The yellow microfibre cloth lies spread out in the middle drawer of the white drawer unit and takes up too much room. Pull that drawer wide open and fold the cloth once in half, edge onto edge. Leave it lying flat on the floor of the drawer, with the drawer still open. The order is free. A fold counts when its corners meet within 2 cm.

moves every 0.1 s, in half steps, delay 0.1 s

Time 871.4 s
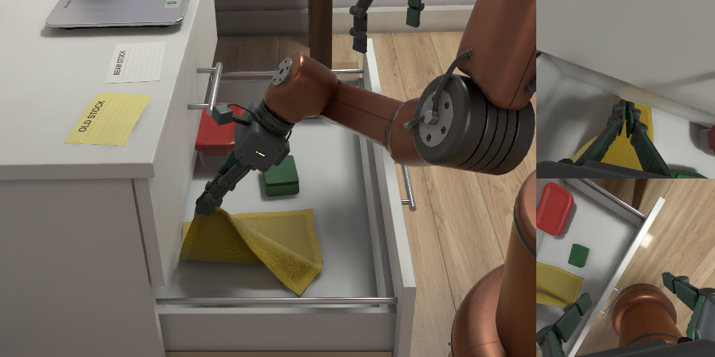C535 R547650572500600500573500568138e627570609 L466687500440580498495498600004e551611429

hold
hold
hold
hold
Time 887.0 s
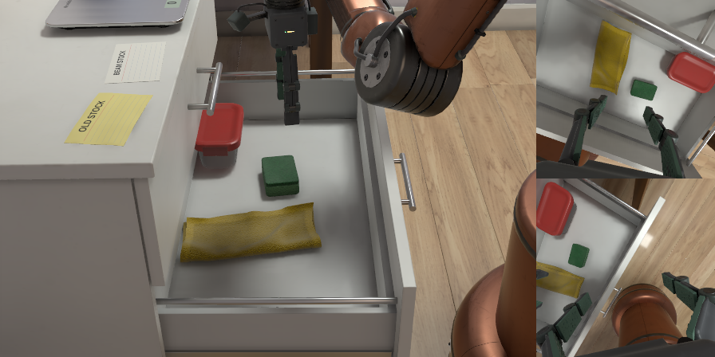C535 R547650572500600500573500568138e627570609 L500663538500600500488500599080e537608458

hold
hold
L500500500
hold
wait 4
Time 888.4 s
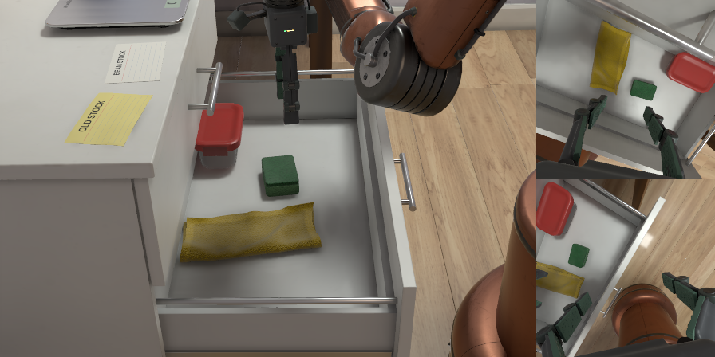C535 R547650572500600500573500568138e627570609 L500662538500600500488500599080e537608458

done
